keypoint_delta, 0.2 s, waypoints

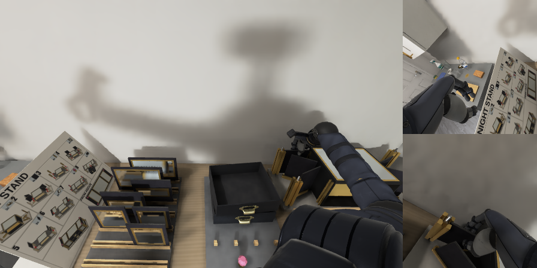R 433 548 628, 3 100 1, 13 -2 99, 15, tips 15 31 125, 24 62 126, 6 61 125, -10 42 58, -22 41 52. L -538 311 303, -5 100 2, 75 6 -66, 17, tips 15 -31 125, 24 -63 126, 6 -63 126, -10 -40 66, -22 -39 59. Base. Head -43 35. Camera 689, 0 57 82, 100 0 0

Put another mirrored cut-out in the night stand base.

R500500500499500496500499505t500500500i499502499m500501500r500499506l500499503 L500500500496500503503500497i500500500m500500500r500500500l500500500 B500500500
